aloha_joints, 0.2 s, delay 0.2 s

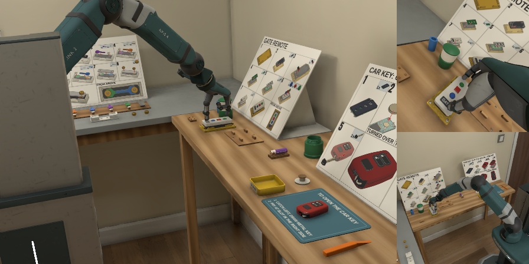R joints 62 44 87 11 18, 401 -587 49, 19 5 -98, 23 -97 0, 44, tips 15 7 125, 15 88 126, 6 44 74. Torso joints 549. Base. Camera -1067 -126 514, 91 -24 -32, -28 -96 -7
[1.082, 0.761, 1.518, 0.191, 0.319, 0.46, 0.015, 0.007, 0.125, 0.015, 0.088, 0.126, 0.006, 0.044, 0.074, 0.549, 0.000, 0.000, 0.000]

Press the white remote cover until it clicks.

[1.077, 0.761, 1.510, 0.202, 0.265, 0.40, 0.015, 0.009, 0.125, 0.015, 0.085, 0.126, 0.006, 0.044, 0.073, 0.549, 0.000, 0.000, 0.001]
